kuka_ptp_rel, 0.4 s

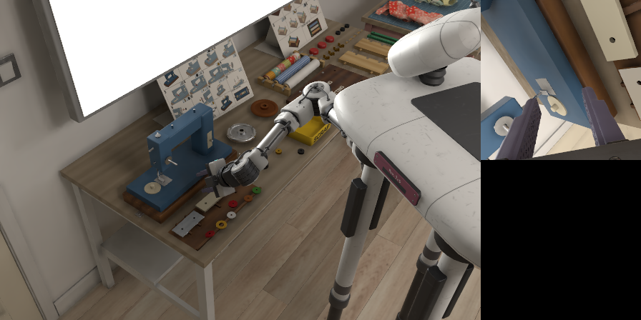R joints 6 87 -105 126 29 -85 25, 599 396 132, 67 37 -64, -67 -6 -74, 44. Torso joints 636. Base. Camera -520 745 1266, 69 -29 -66, -39 -92 0

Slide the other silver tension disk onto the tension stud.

PTP_REL {A1 1.07, A2 1.83, A3 3.36, A4 -1.46, A5 18.46, A6 2.17, A7 -10.27}
